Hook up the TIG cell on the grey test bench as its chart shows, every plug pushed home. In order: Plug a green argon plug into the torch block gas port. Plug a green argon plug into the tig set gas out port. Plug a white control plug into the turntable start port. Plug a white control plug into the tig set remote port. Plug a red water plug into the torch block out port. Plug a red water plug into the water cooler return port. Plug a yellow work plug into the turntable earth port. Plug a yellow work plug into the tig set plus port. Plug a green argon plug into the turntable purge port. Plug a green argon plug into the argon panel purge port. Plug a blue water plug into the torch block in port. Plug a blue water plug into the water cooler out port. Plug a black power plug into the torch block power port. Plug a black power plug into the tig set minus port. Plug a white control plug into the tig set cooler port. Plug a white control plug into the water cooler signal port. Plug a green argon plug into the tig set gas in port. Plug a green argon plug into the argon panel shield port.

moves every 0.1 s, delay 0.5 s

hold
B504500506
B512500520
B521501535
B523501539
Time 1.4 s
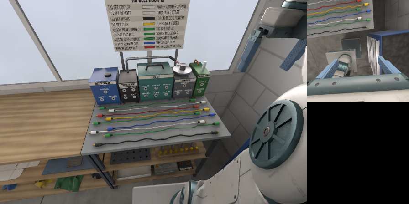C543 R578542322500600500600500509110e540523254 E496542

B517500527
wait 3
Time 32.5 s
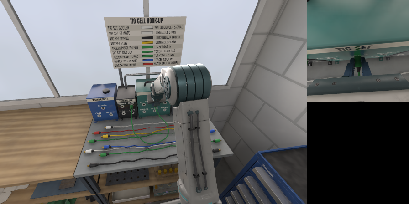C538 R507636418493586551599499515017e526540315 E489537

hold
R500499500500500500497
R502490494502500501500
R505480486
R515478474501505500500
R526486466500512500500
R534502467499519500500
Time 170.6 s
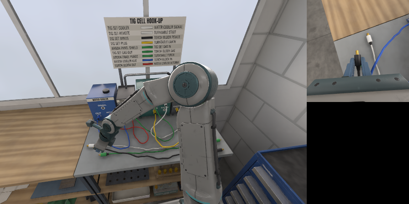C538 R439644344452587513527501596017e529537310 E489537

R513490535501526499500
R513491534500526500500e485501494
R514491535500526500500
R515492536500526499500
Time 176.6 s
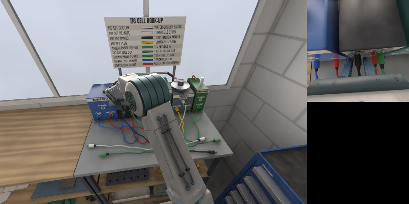C538 R453636409493586551599499515026e503546313 E489537

R562511470499524500500
R565508473499526500500
R567504474499526500500
R568502475499526499500
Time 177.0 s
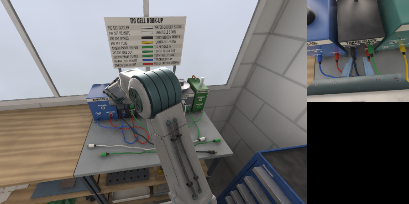C538 R465625396498585553600500503026e509536300 E489537

R569501475499526499500
R567500475500526500500
R567500475500526500500
R567500475499526500500
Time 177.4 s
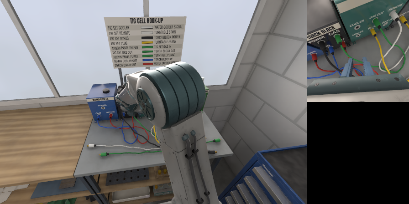C538 R492629384516586549595501468026e516531289 E489537

R567500475499526500500
R567500474499526500500
R567500474499525499500
R566501474499525499500
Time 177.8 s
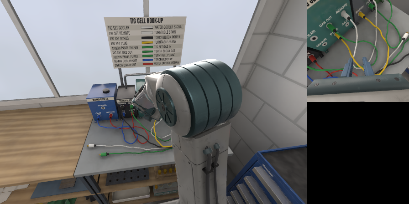C538 R520629373532586540577501436026e525528283 E489537

R565502474500525500500
R563506474500526500500
R559516474499525500500
R552528477499523499500
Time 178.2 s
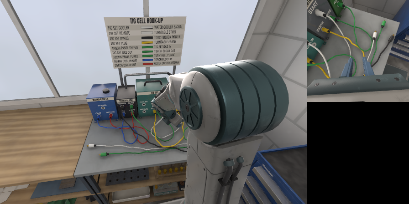C538 R549629363544586525548501412026e532526279 E489537

R537540483500517499500
R520548490500510500500
R508544496500504500500
R503534498
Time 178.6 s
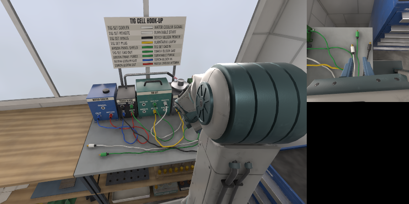C538 R572631353549587509517501401026e534527281 E489537

R501518499
hold
R499500500
hold
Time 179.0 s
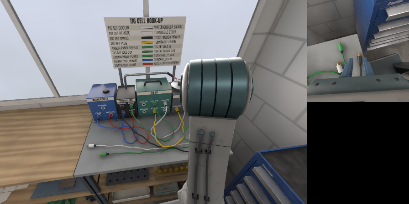C538 R586651347550587497495500400026e529533300 E489537

R499500500500500500489
R493501500
R486503499500499500500
R484508498500498500500
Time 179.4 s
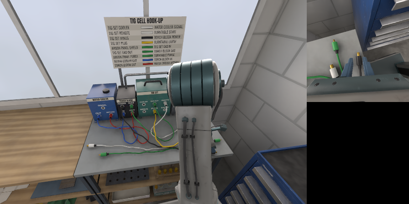C538 R587655347550587498495500400026e527535305 E489537

R488513499500498500500
R494515500
R498514500
R499509500
